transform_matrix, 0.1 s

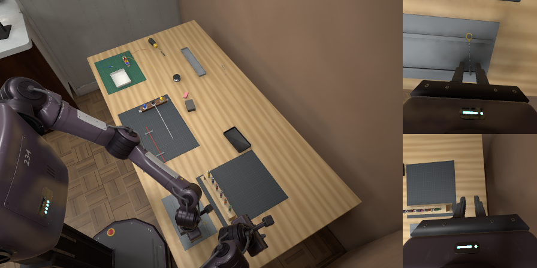R 668 -117 1010, 50 18 -85, 34 -94 0, 20. L 442 -29 820, 0 0 -100, 31 -95 0, 26. Base. Camera 488 -292 1905, 5 55 -83, 99 -16 -5
right matrix: 0.797 0.338 0.501 0.668 0.288 -0.941 0.177 -0.117 0.532 0.003 -0.847 1.010; gripper: 0.020
left matrix: 0.949 0.314 0.000 0.442 0.314 -0.949 0.004 -0.029 0.001 -0.004 -1.000 0.820; gripper: 0.026
base: 0.000 0.000 0.000

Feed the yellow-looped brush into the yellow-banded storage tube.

right matrix: 0.796 0.339 0.502 0.668 0.289 -0.941 0.178 -0.117 0.533 0.004 -0.846 1.010
left matrix: 0.950 0.314 0.001 0.441 0.314 -0.950 0.001 -0.030 0.002 -0.001 -1.000 0.817; gripper: 0.006
